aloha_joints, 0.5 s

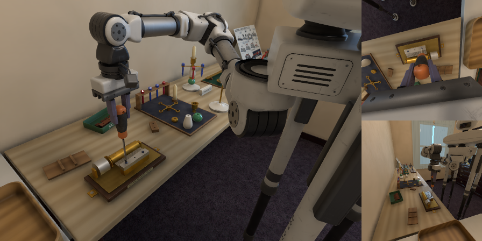R joints 64 107 -72 128 115 -93 -93, 583 31 1034, 0 0 -100, 33 94 0, 31. Torso joints 627. Base. Camera 277 458 1348, 25 -81 -54, -95 -32 5
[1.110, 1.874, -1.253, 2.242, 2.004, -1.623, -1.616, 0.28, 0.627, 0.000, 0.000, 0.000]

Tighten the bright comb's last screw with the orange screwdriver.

[1.121, 1.907, -1.270, 2.238, 2.024, -1.590, -0.446, 0.00, 0.627, 0.000, 0.000, 0.000]
